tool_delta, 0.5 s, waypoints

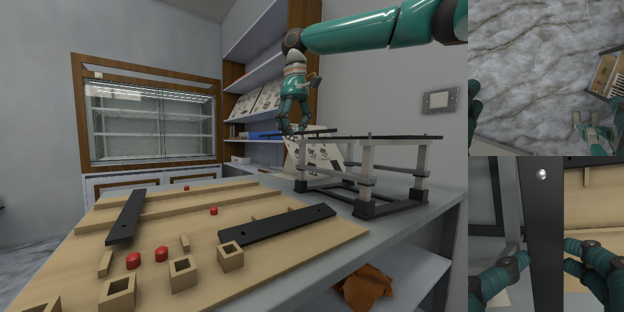R 180 -27 490, 5 100 4, -90 6 -43, 31, tips 0 -24 145, 12 24 147, -12 24 147. L -614 -171 -143, -19 97 18, 70 0 71, 126, tips 0 75 145, 12 -74 147, -12 -74 147. Base. Head -46 6. Camera 184, 0 10 100, 100 0 0

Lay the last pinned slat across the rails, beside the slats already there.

R570417473510501506487t500513496i500489497m500490498 L500500500 B500500500 E500501
